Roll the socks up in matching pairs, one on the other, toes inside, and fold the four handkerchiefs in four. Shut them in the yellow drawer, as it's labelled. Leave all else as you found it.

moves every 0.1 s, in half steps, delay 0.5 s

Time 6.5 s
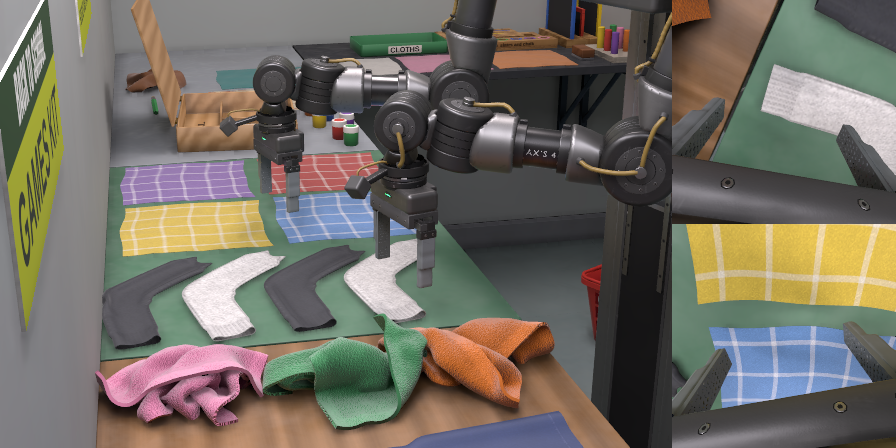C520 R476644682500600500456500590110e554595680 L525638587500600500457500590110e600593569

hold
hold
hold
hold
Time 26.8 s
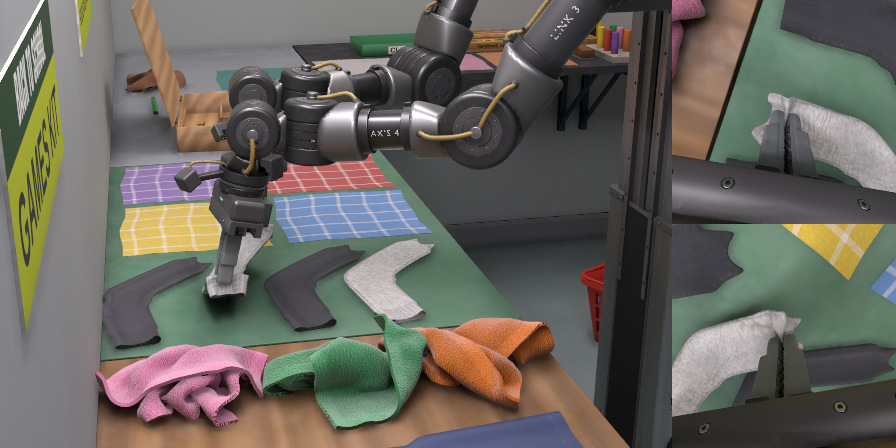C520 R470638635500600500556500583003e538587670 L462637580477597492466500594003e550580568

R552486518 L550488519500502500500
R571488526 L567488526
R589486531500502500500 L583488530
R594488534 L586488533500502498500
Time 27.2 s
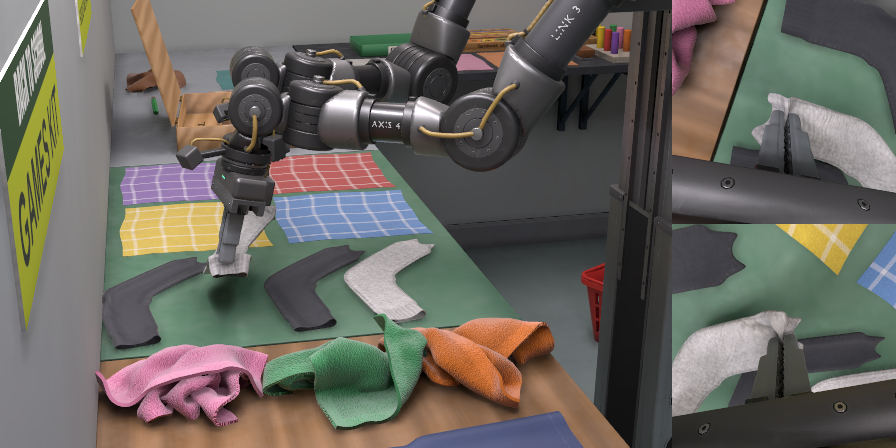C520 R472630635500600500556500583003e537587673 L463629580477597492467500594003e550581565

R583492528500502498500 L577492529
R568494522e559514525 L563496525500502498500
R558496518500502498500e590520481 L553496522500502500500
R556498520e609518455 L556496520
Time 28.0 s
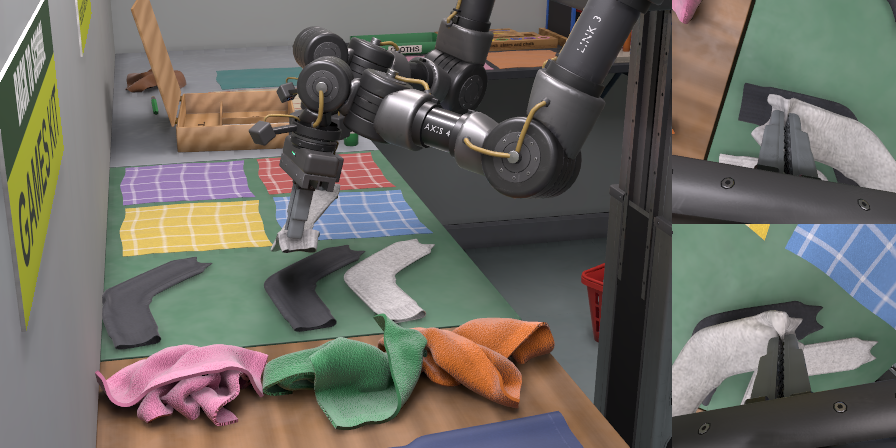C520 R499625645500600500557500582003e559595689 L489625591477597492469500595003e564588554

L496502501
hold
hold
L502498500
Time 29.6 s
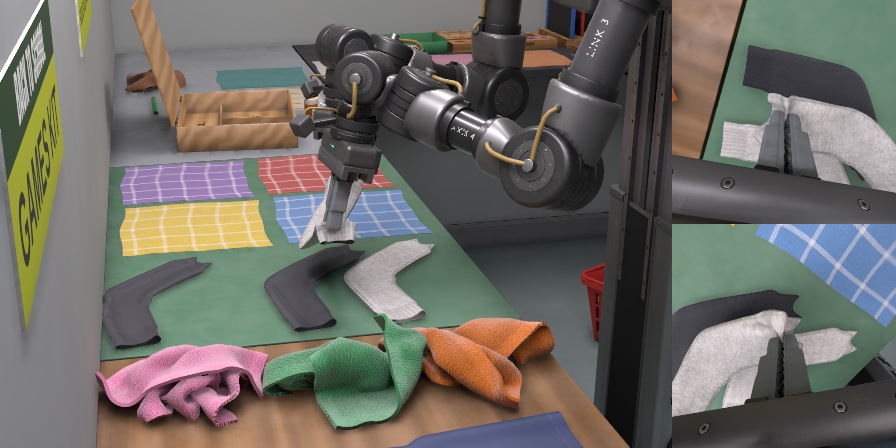C520 R506625647500600500558500582003e570596685 L500624595477597492470500595003e568590550

R550520501492500511500 L537522497
R540520500493500509500 L531522498
R533520499493500507500 L525522495
R523522497496500501500 L518522499
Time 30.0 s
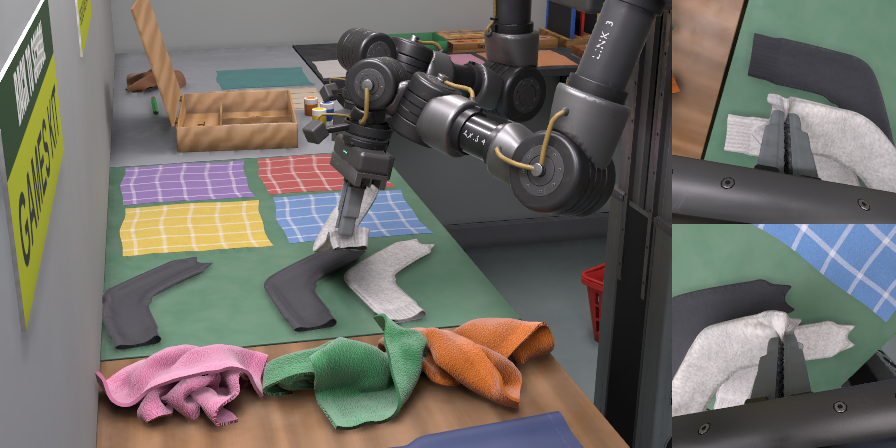C520 R513627648495600496558506581003e579596689 L505627594477597492470500595003e571591547

R514522498498500498500 L512522498
R508522499501500494500 L507524497
R506524499503500494500 L507524497
R506526499503500494500 L506526499
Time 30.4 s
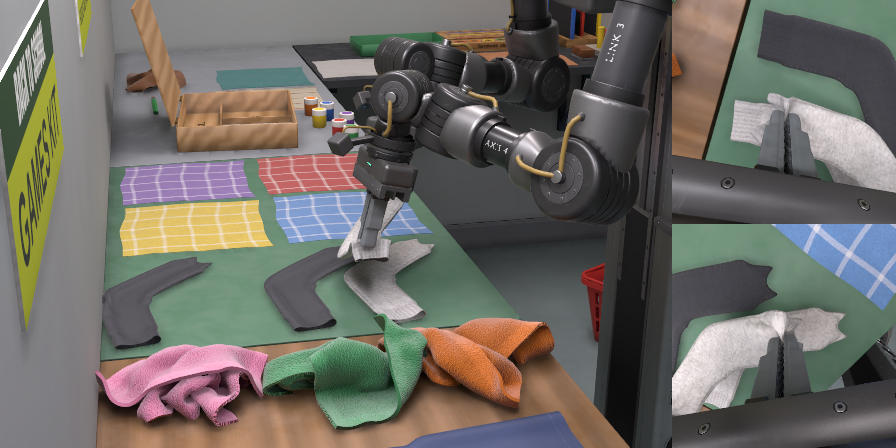C520 R524631648487599491557515581003e591594699 L513631594476597493470499595003e577591543

R504526499501500494500 L506524499
R506526499501500494500 L506524499
R507524497503500494500 L508524499
R508524499505498497500 L508526499
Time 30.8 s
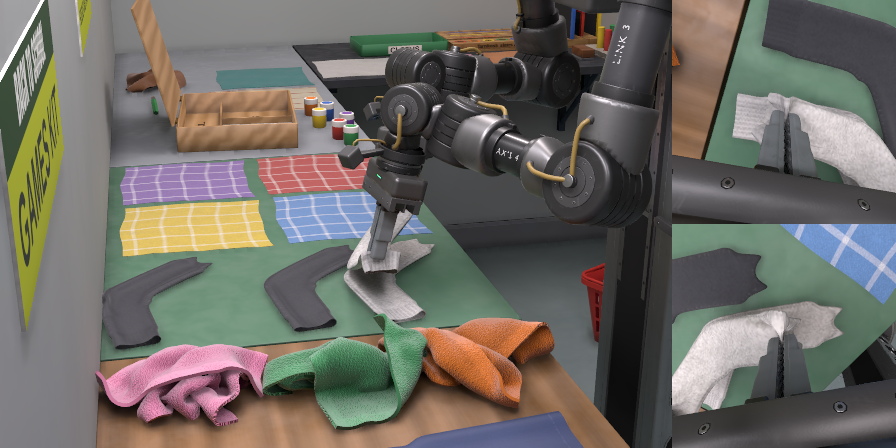C520 R527636648489599490558515580003e595593700 L516636593476597493470499595003e581592542

R508526499505500497500 L508526497
R510528497507500495500 L508526497
R510526497507500493500 L510526497
R510524497507500495500 L510524497
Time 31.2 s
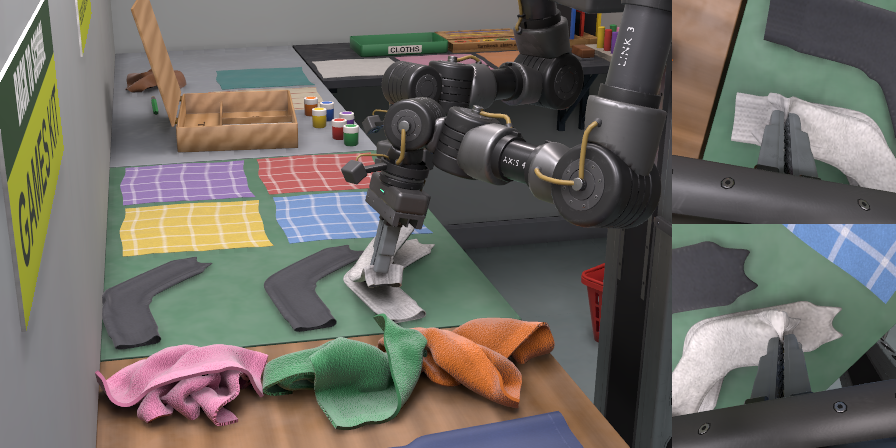C520 R528641647492599491558512580003e595593698 L517641593476597493470499595003e583593543

R508522497507500495500 L510520497
R506518499 L508516499
R504512499503500496500 L504510501
hold
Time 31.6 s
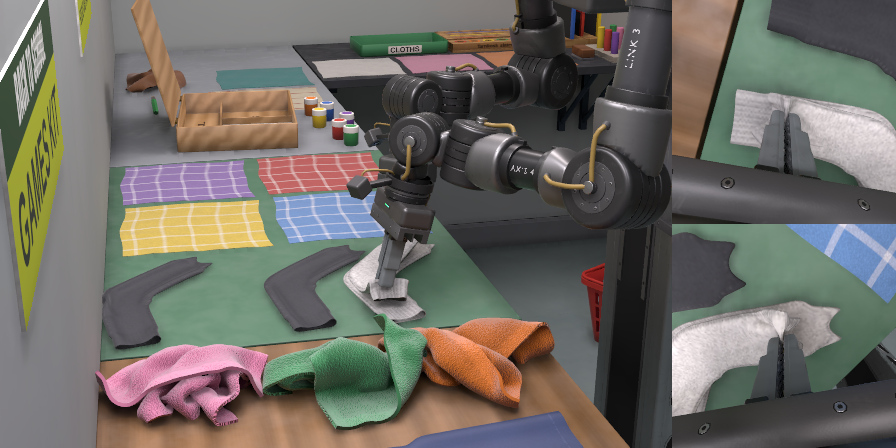C520 R530646647495600495558507581003e593594699 L519646593476597493470499595003e587594544

L500502500
hold
hold
hold
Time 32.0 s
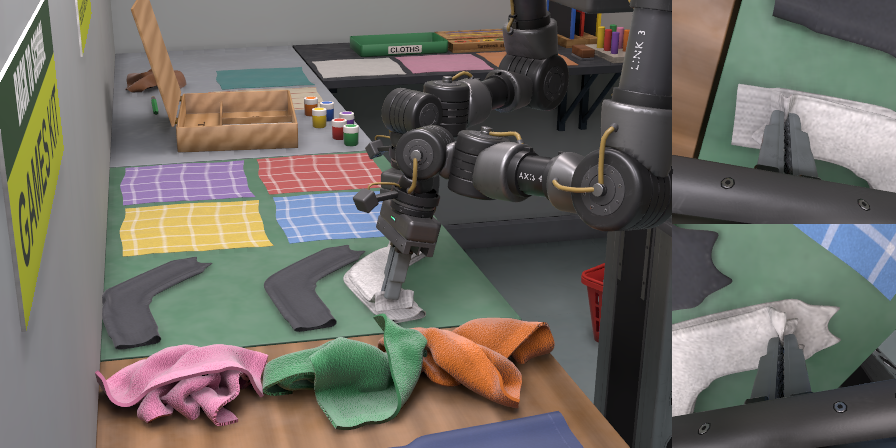C520 R532651647499600499558501581003e589594700 L521650592476597493470499595003e589594544

hold
hold
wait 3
R502504502 L500504500
R502508502 L502508498
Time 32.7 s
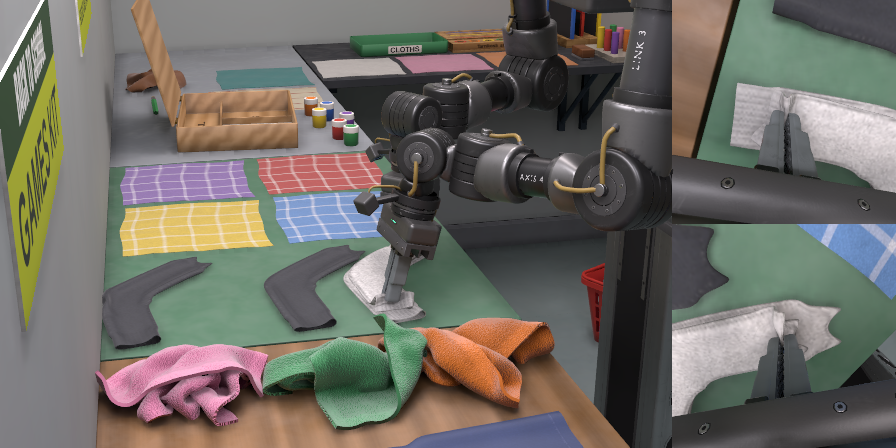C520 R532652646500600500558500581003e589594699 L521651592476597493470499595003e590594544

R502510502 L502510498
R502510502502500500510 L502508498500500500510
R502506502502500500506 L502506498500500500506
R501502504500500500513 L503502496500500500513
R503500507 L503500492
R507500507500500500516 L503500490500500500515
R509500507 L504500488
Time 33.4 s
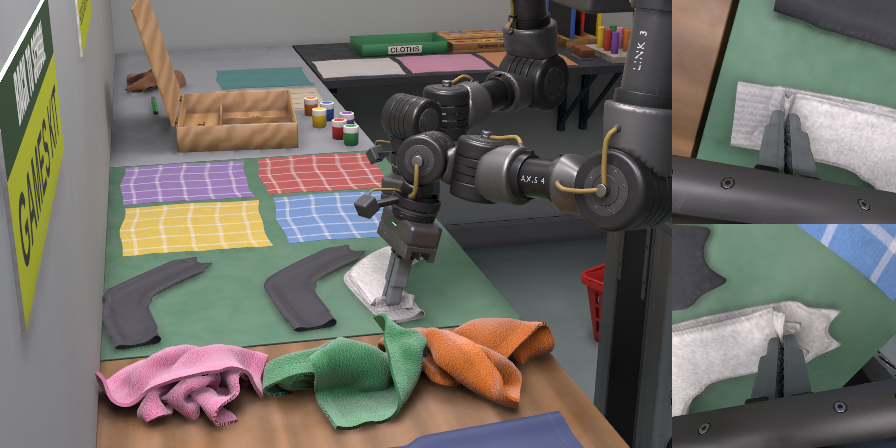C520 R532653647500600500558500581003e589594700 L521653592476597493470499595003e591594545

R507500509500500500508 L502500488500500500509
R505500509 L501500490
R505500509500500500508 L503500490500502500508
R505500507 L503500492
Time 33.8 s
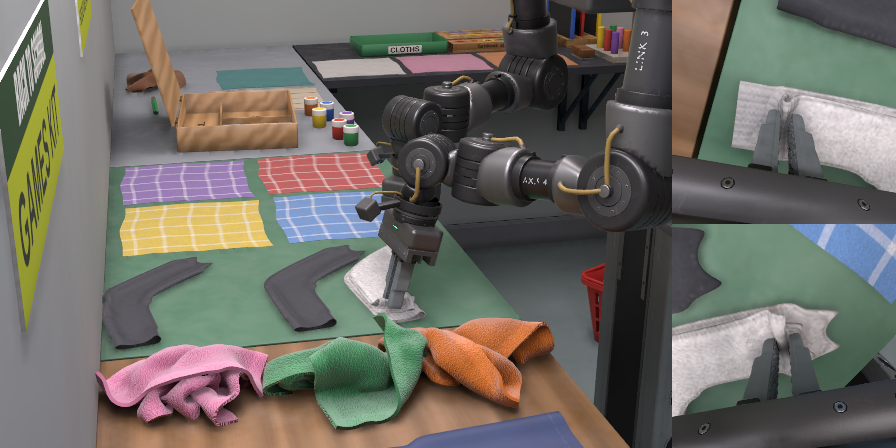C520 R533654648500600500558500581016e590594700 L521653591476597493470499595016e591594544

R503500505 L501500494500500500500
hold
hold
R500496500 L500494502
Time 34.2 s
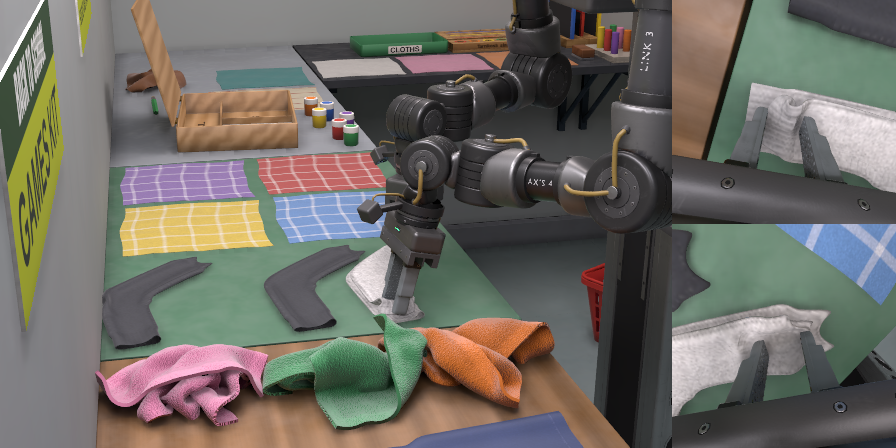C520 R534654649500600500558500581039e592593702 L522653589476597493470499595039e593594543

R500488500 L500488500
R500480500 L500480500
R500474500 L500476500
R502472500 L500472500
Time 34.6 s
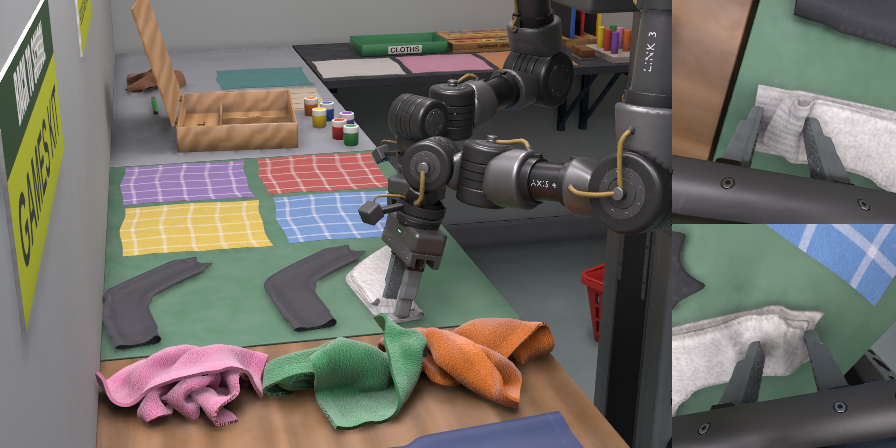C520 R535653650500600500558500581040e592593703 L522653588476597493470499595040e594594543

R500472500 L500472500
R500478500 L500476500
R500484500 L500484500
R500492500
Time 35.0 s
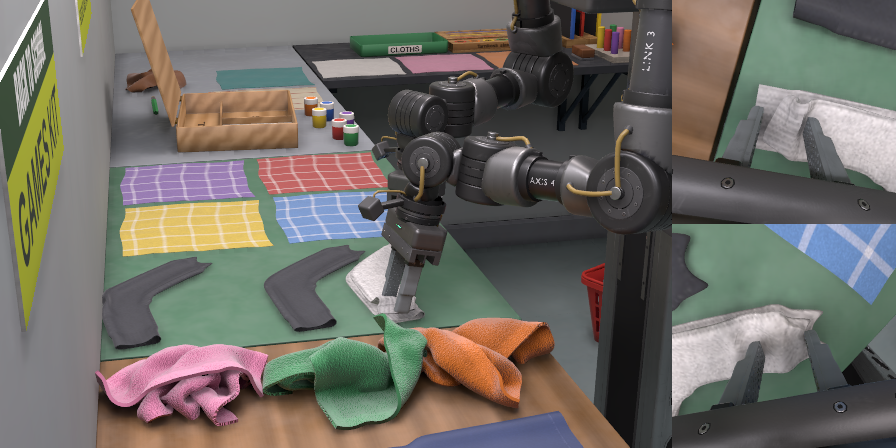C520 R535651650500600500558500581040e592593703 L522651588476597493470499595040e593594542

L500496500
hold
L500500500
hold
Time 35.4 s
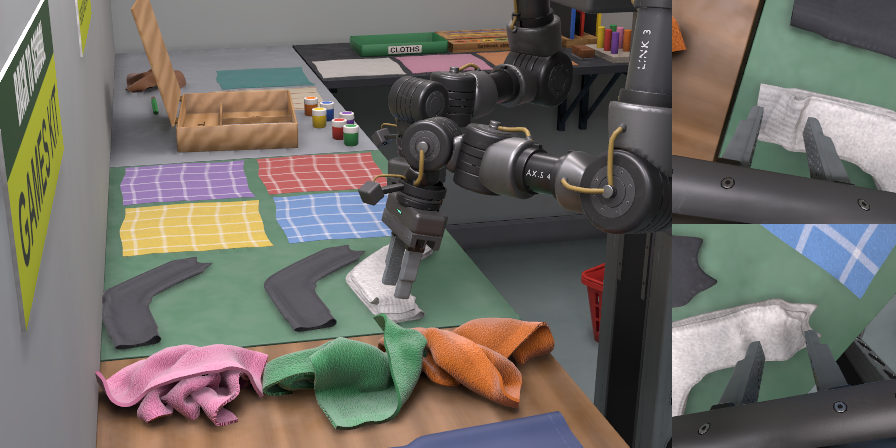C520 R535646650500600500558500581040e592593703 L522645588476597493470499595040e590593539

R502502502498500502500
R503506505495498503500
R507512507491496507500
R509518509487494508500
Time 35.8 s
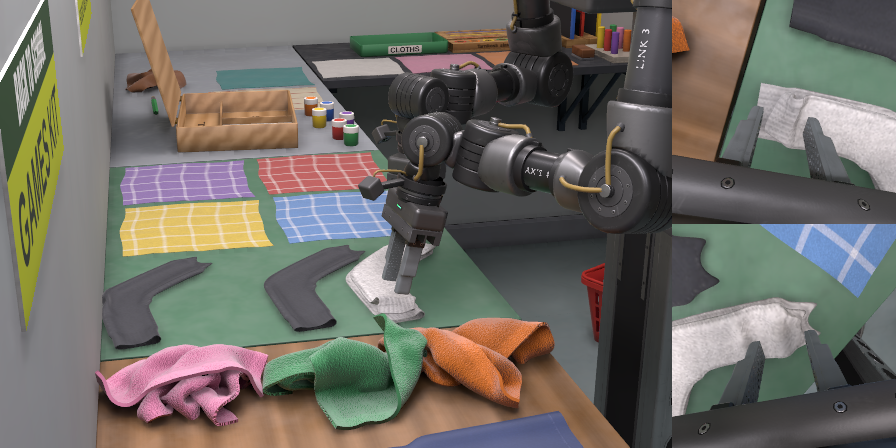C520 R535645650500600500558500581040e592593703 L522644588476597493470499595040e590593538

R511522510486494510500
R509522509489496508500
R505520507493498505500
R503518505
R500516502
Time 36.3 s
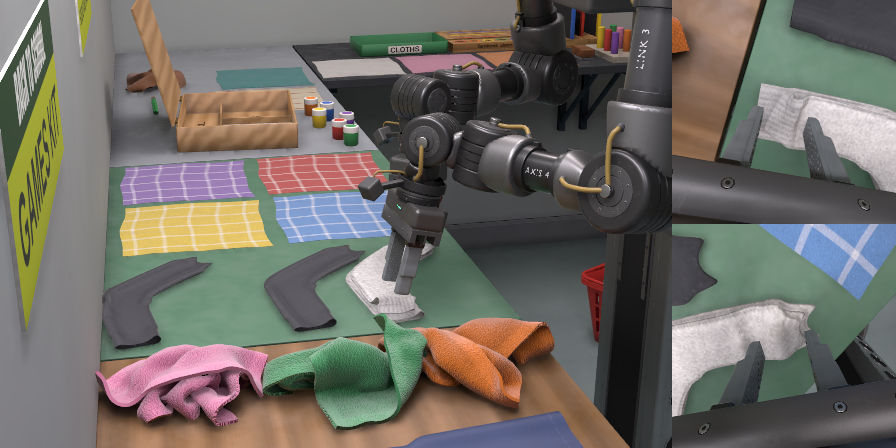C520 R535646651497600497557504582040e596592704 L522644588476597493470499595040e590593539

R500514502
R500512500
R500510500
hold
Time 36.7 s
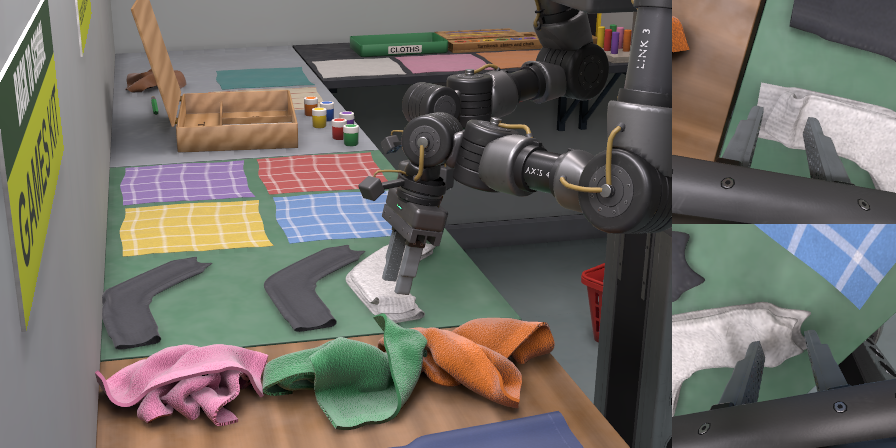C520 R537651653493599489554514583040e607590700 L523644588476597493470499595040e590593539

hold
R500502500
R500502500500500502496
hold
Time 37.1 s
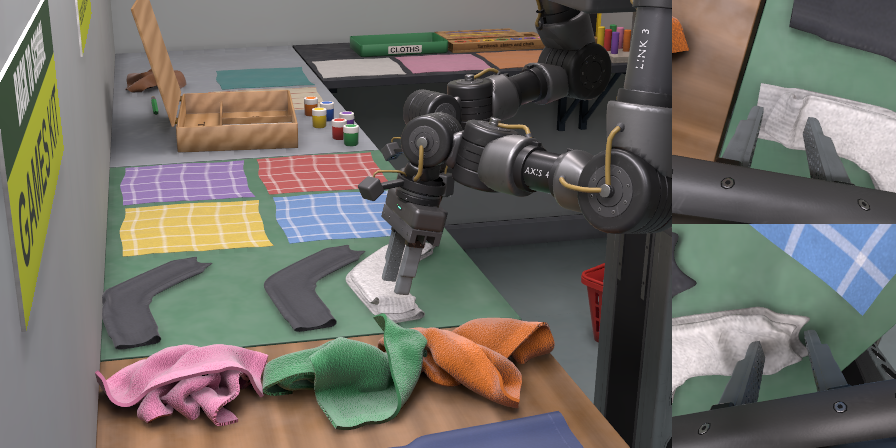C520 R537654653493599489554514583040e607590699 L522644588476597493470499595040e590593539

R498502498
hold
R498502498500500500493
R499502496
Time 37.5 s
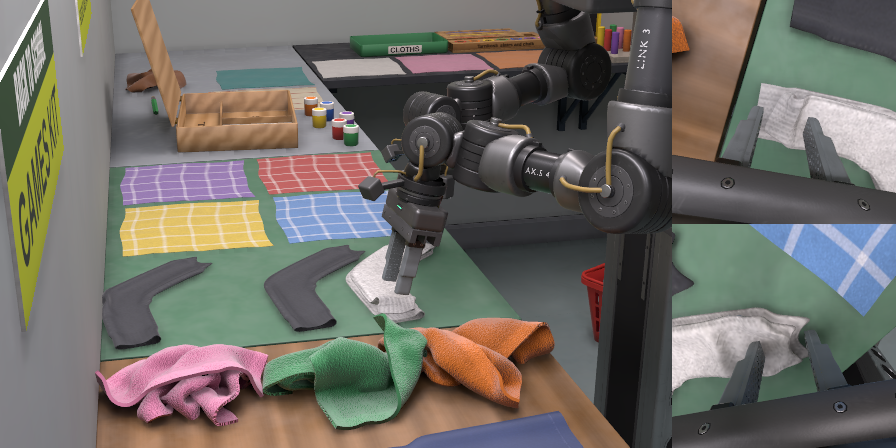C520 R537654653493599489554514583041e607590699 L522644588476597493470499595040e590593539

R497500495498500500493
R495500495
R497500493500500500494
R497500493
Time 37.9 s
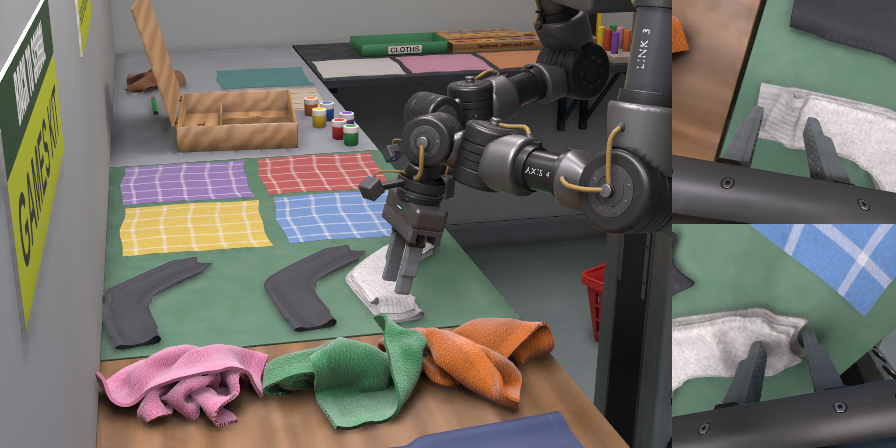C520 R537654653492599489554514583037e607590700 L523644588476597493470499595040e590593539

R495502493500500500494
R495502493
R495500493500500500496
R497500493
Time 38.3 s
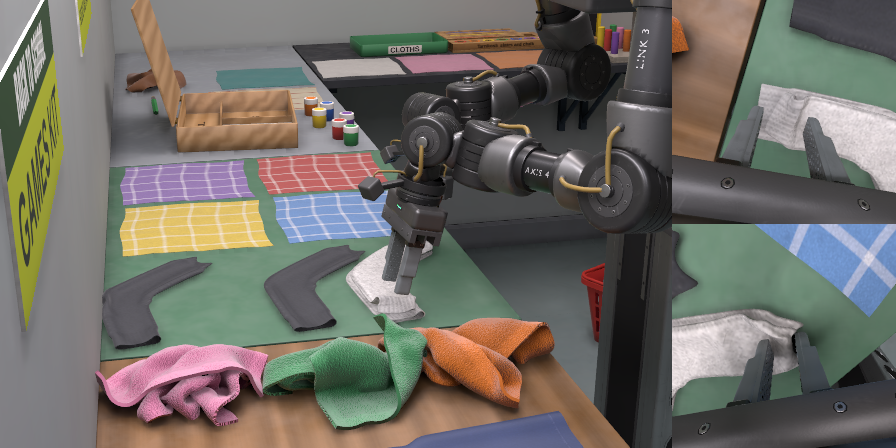C520 R536654652492599488554514583023e607590698 L522644588476597493470499595040e590593539

R497502495
hold
hold
hold
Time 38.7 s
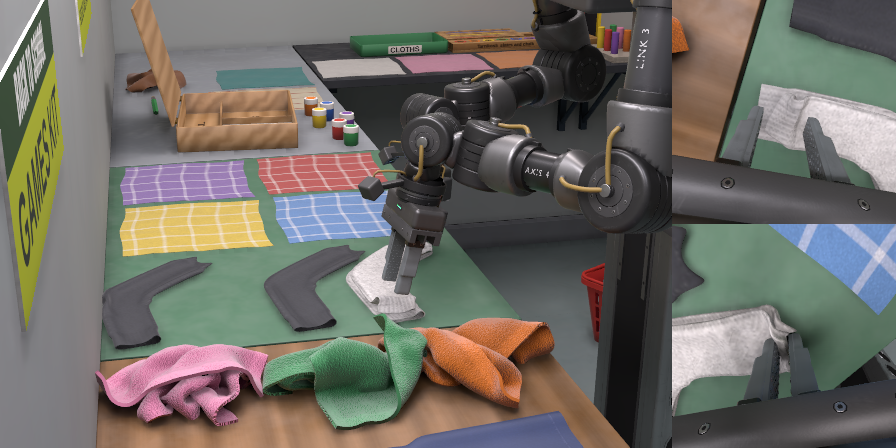C520 R536654651492599488554514583011e605591699 L522644588476597493470499595040e590593539

hold
hold
hold
hold
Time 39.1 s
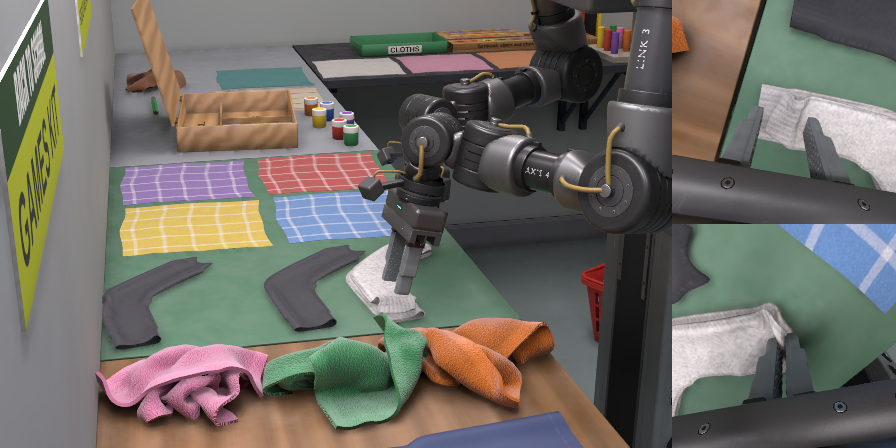C520 R535654650492599488554514583006e604591699 L522644588476597493470499595040e590593539

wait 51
R498498498502500498500
R497496495505500497500
R495492491509500495500
R494488489511500492500
R492484489514500490500
R492482487516500490500
R492484489516500490500
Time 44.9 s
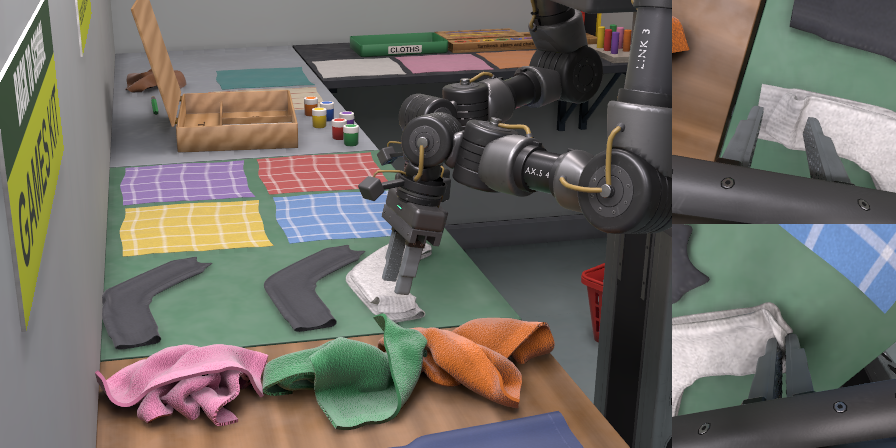C520 R535654650492599489554514583006e603591699 L522644588476597493470499595040e590593539

R492486489516500490500
R494488487514500490500
R494490489513500492500
R492492489511500492500
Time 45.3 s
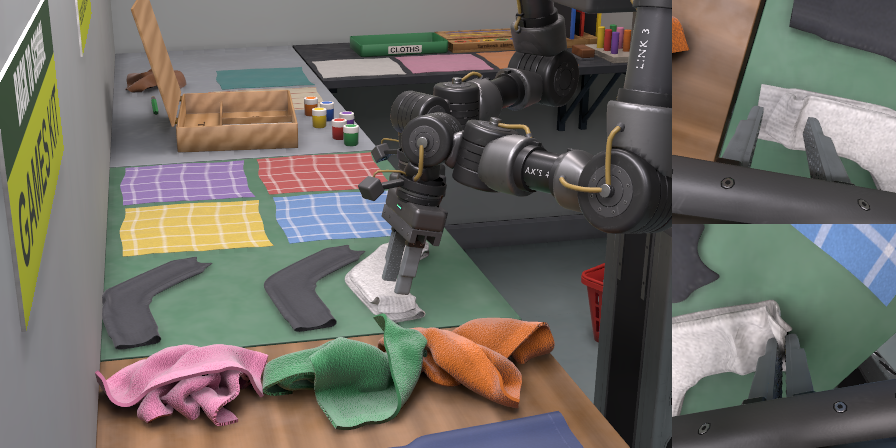C520 R534652648497600496555505584006e593593702 L522644588476597493470499595040e590593539

R492492489511500492500
R494492487511500492500
R494492489511500492500
R492494489511500492500
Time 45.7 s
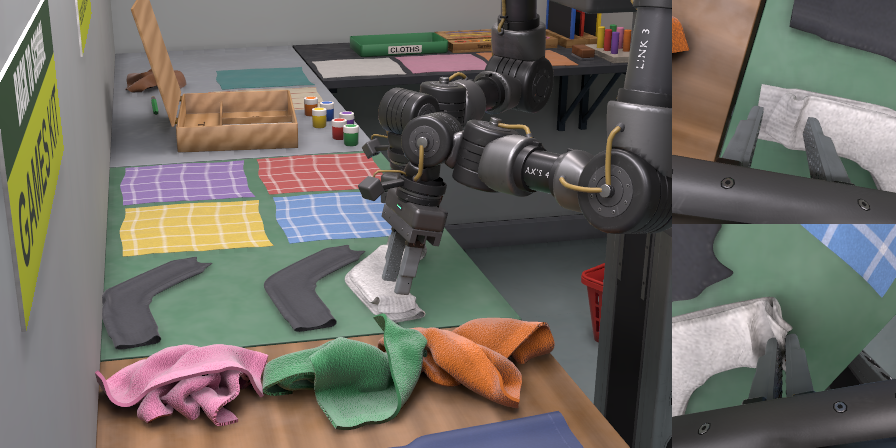C520 R532649645505600508554491583006e580595698 L522644588476597493470499595040e590593538

R492496489509500493500
R494500489509500495500
R494504489507500495500
R494506489507500495500
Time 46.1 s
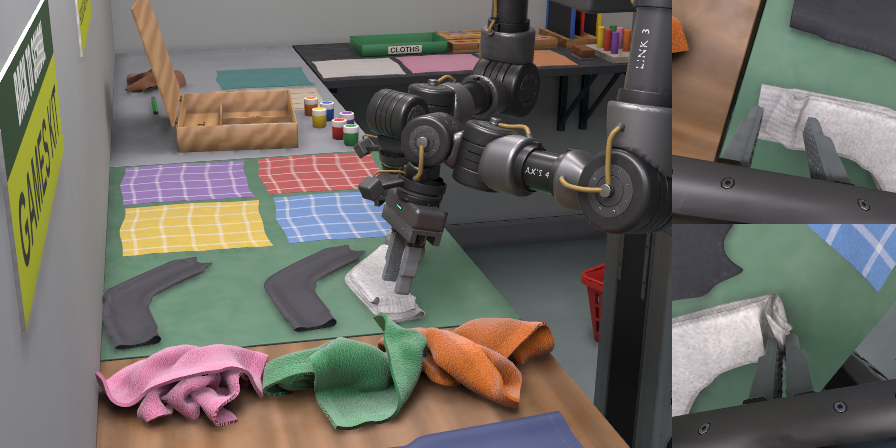C520 R531647643509598515554482582006e576596694 L522644588476597493470499595040e590593539

R492508489507500497500
R492508489507500497500
R494508489505500497500
R495508491
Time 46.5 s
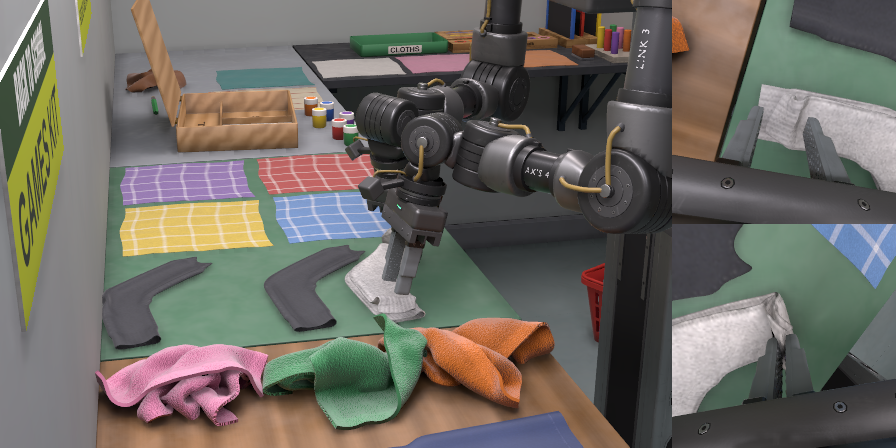C520 R529647641514596522553474581006e570596689 L522644588476597493470499595040e590593539

R497506495502500498500
hold
hold
hold
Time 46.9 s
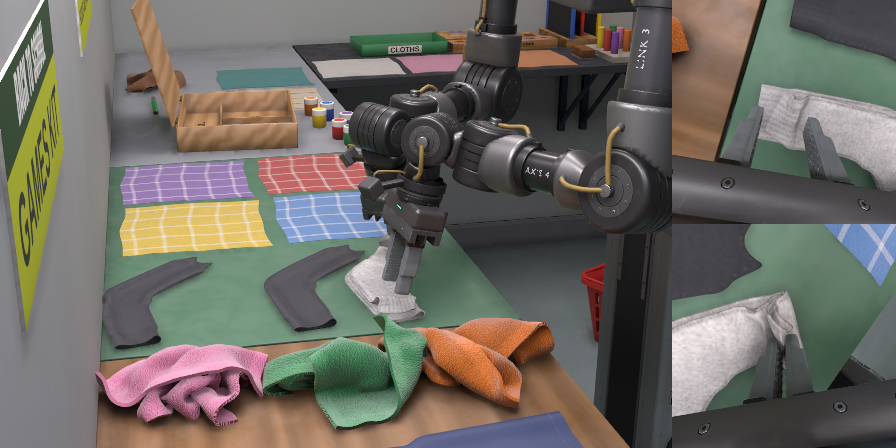C520 R528648638517595527552468579006e567596685 L522644588476597493470499595040e590593539

R500500498
R499500496
R497500493
R495500493
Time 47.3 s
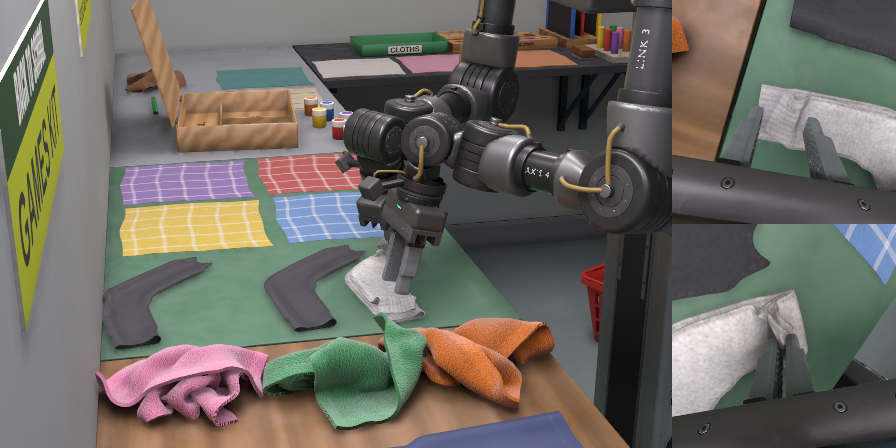C520 R527649637518594529551466579006e565595682 L522644588476597493470499595040e590593539

R495500493
R495500491500500500503
R495500491
R495500493500500500510
R495500493
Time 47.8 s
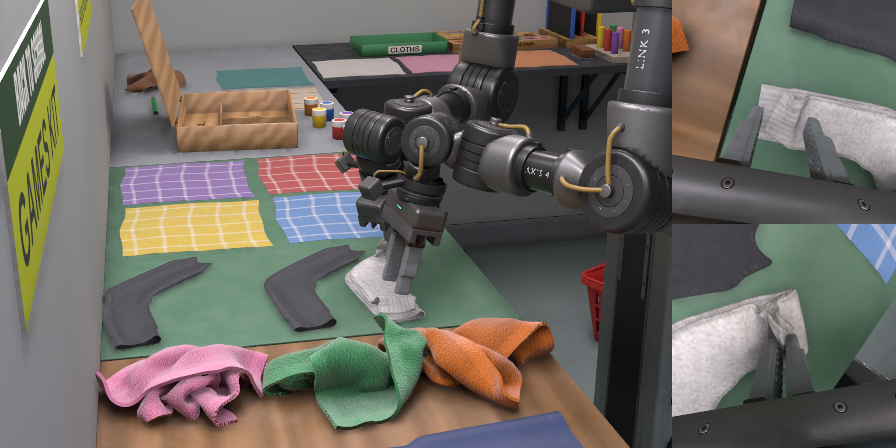C520 R527649637518594529551466579006e565595682 L522644588476597493470499595040e590593539

R495500493500500500508
R495500493
R497500495
hold
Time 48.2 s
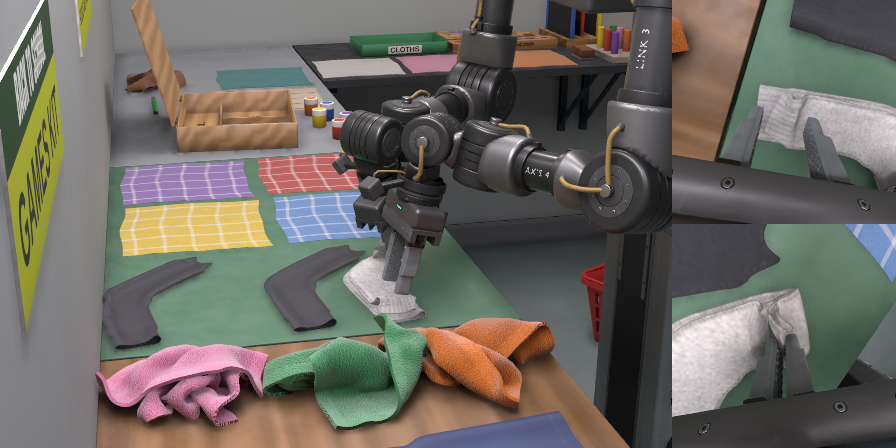C520 R526649635518594529551466579007e564595680 L522644588476597493470499595040e590593539

hold
R500494498498500502500
R498486498495500503504
R497478495491502507500
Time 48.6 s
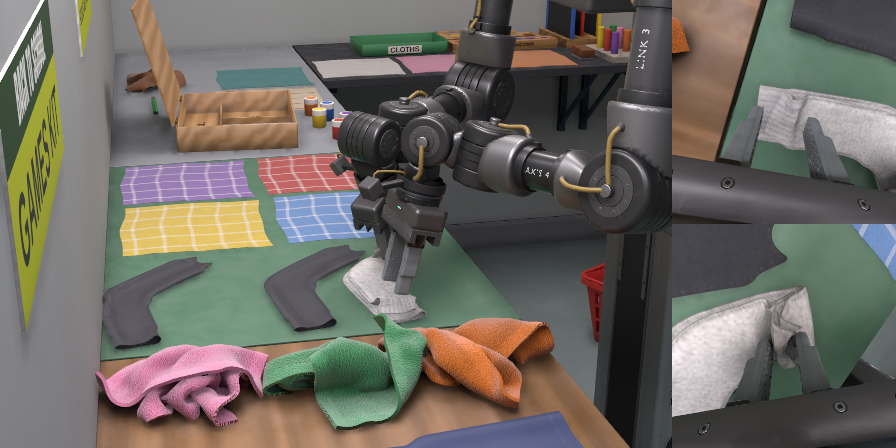C520 R525649634518594529551466579024e563595679 L522644588476597493470499595040e590593539

R497474495487502508506
R498476498484500510500
R500480500482500512503
R502488502480500511500
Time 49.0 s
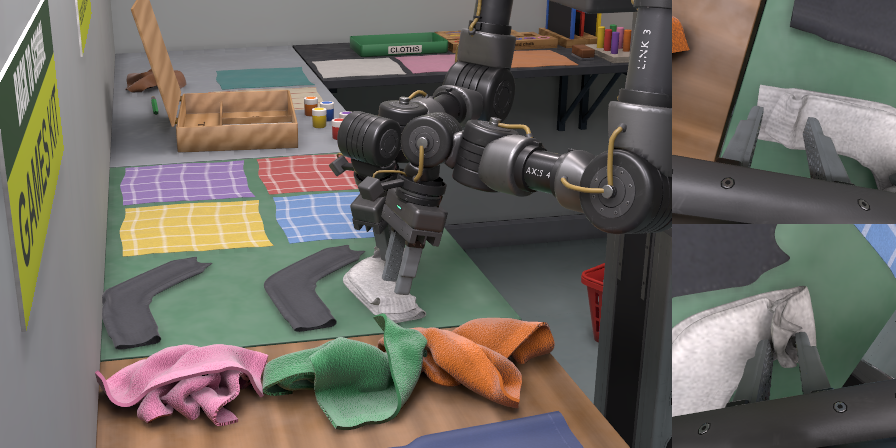C520 R524649633517594528551467579024e563595679 L522644588477597494470499595040e591593539

R505494507480500511500
R508500513480500515500
R512500516477500517505
R514500518478500515500
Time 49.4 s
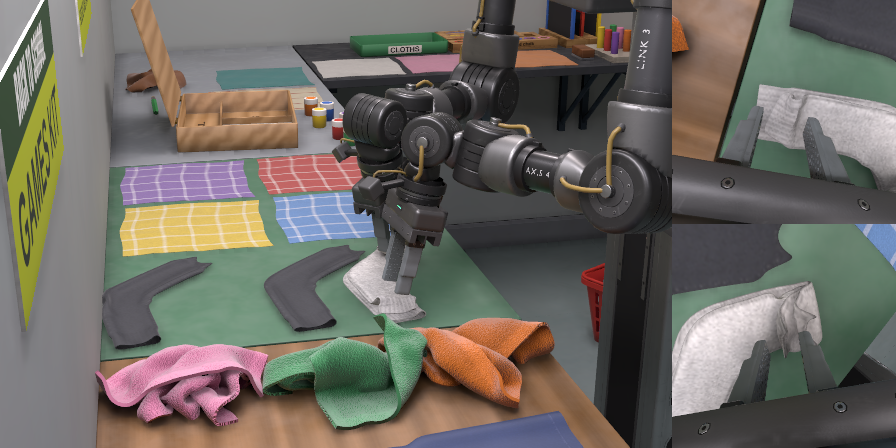C520 R524644632512597519553477582030e566596682 L522644588476597493470499595040e590593539

R514498518478500513500
R510500516484500510500
R506500511489500508500
hold
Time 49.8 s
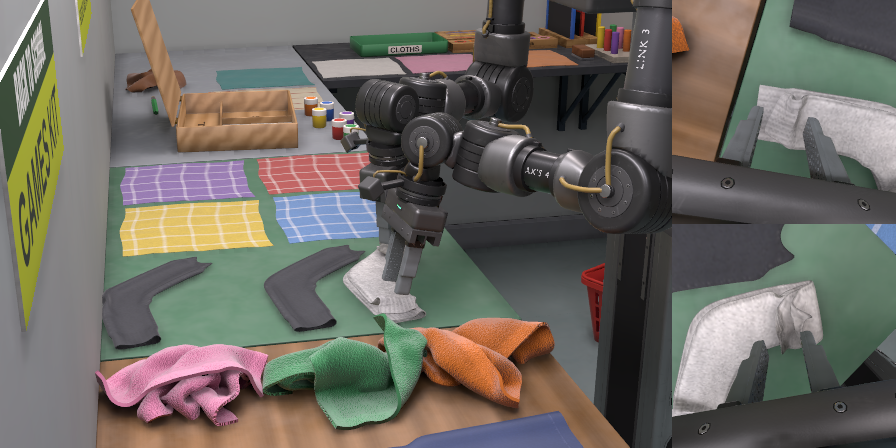C520 R525643634502600503554496584038e577596692 L522644588476597493470499595040e590593539

R502500502498500502503
R500500500500500500500
R500500500
hold
